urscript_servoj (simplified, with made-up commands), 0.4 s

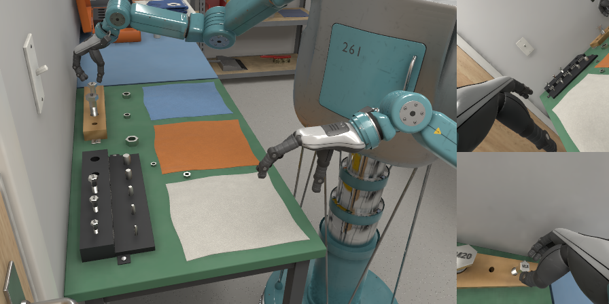R joints -2 48 42 74 25 -69 25, 305 -760 919, 0 0 -100, 43 -90 -1, 35, tips 15 22 124, 21 72 125, 4 72 125. L joints 23 27 -47 131 12 -61 24, 407 9 982, 32 -27 -91, -69 59 -42, 96, tips 15 12 123, 21 -106 124, 4 -106 125. Torso joints 364. Base. Camera 971 323 1430, -66 -54 -53, -65 76 4
right: servoj([-0.0338, 0.8434, 0.7402, 1.2929, 0.4354, -1.2013, 0.4356])
right: rq_move(162)
right: set_thumb([0.015, 0.022, 0.124])
right: set_index([0.021, 0.072, 0.125])
right: set_middle([0.004, 0.072, 0.125])
left: servoj([0.3939, 0.4652, -0.8185, 2.2832, 0.2161, -1.0644, 0.4126])
left: rq_move(0)
left: set_thumb([0.015, 0.012, 0.123])
left: set_index([0.021, -0.106, 0.124])
left: set_middle([0.004, -0.106, 0.125])
set_torso([0.364])
set_base([0.000, 0.000, 0.0000])

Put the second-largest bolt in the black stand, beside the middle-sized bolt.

right: servoj([-0.0324, 0.8399, 0.7368, 1.2871, 0.4314, -1.1911, 0.4363])
right: rq_move(161)
right: set_middle([0.004, 0.071, 0.126])
